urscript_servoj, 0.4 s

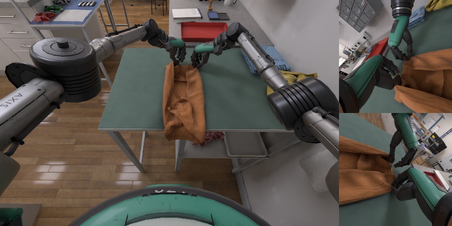R joints 64 17 -37 42 71 -64 -50, 675 -140 918, 5 7 -100, 59 80 9, 0, tips 16 44 122, 21 58 125, 5 60 124, -12 54 122, -28 56 109. L joints 85 -1 -102 24 135 -39 -51, 689 -46 940, 11 -17 -98, -57 80 -20, 12, tips 15 -34 124, 21 -60 125, 4 -61 125, -13 -61 122, -28 -61 109. Torso joints 305. Base. Head 0 52. Camera 103 -1 1348, 56 0 -83, 0 -100 0
servoj([1.1230, 0.2894, -0.6531, 0.7402, 1.2317, -1.1139, -0.8681]) # right
rq_move(255) # right
set_thumb([0.016, 0.044, 0.122]) # right
set_index([0.021, 0.058, 0.125]) # right
set_middle([0.005, 0.060, 0.124]) # right
set_ring([-0.012, 0.054, 0.122]) # right
set_little([-0.028, 0.056, 0.109]) # right
servoj([1.4917, -0.0185, -1.7886, 0.4136, 2.3513, -0.6809, -0.8869]) # left
rq_move(224) # left
set_thumb([0.015, -0.034, 0.124]) # left
set_index([0.021, -0.060, 0.125]) # left
set_middle([0.004, -0.061, 0.125]) # left
set_ring([-0.013, -0.061, 0.122]) # left
set_little([-0.028, -0.061, 0.109]) # left
set_torso([0.305])
set_base([0.000, 0.000, 0.0000])
set_head([-0.0004, 0.9080])

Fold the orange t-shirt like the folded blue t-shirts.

servoj([1.1237, 0.2886, -0.6526, 0.7369, 1.2325, -1.1136, -0.8705]) # right
set_thumb([0.018, 0.058, 0.116]) # right
set_index([0.020, 0.048, 0.121]) # right
set_middle([0.005, 0.055, 0.122]) # right
set_ring([-0.012, 0.055, 0.121]) # right
servoj([1.5720, 0.0724, -1.8248, 0.5814, 2.2996, -0.6807, -0.7633]) # left
rq_move(186) # left
set_thumb([0.015, -0.026, 0.125]) # left
set_index([0.021, -0.068, 0.125]) # left
set_middle([0.004, -0.068, 0.125]) # left
set_ring([-0.012, -0.069, 0.121]) # left
set_little([-0.028, -0.071, 0.110]) # left
set_base([0.000, 0.000, 0.0001])
